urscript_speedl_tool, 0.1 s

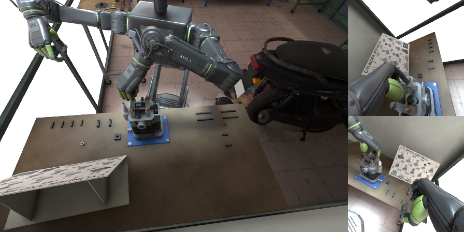R -402 403 526, 25 97 3, 12 0 -99, 15, tips 17 26 107, 17 68 108, 7 43 74, -10 40 66, -21 39 59. L -145 469 398, 1 100 0, 81 -1 59, 3, tips 17 -33 124, 16 -58 126, 7 -45 70, -10 -42 62, -22 -40 56. Base. Camera 1498, 3 83 55, 100 -3 0

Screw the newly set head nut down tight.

speedl(in_tool([0.000, 0.000, 0.000, 0.00, 0.00, 0.00]), a=5) # right
rq_move(213) # right
set_thumb([0.000, 0.000, 0.000]) # right
set_index([0.000, 0.000, 0.000]) # right
set_middle([0.000, 0.000, 0.000]) # right
set_ring([0.000, 0.000, 0.000]) # right
set_little([0.000, 0.000, 0.000]) # right
speedl(in_tool([0.000, 0.000, 0.000, 0.00, 0.00, 0.00]), a=5) # left
rq_move(255) # left
set_thumb([-0.019, 0.002, -0.001]) # left
set_index([0.000, 0.000, 0.000]) # left
set_middle([0.000, 0.000, 0.000]) # left
set_ring([0.000, 0.000, 0.000]) # left
set_little([0.000, 0.000, 0.000]) # left
set_base([0.000, 0.000, 0.00])
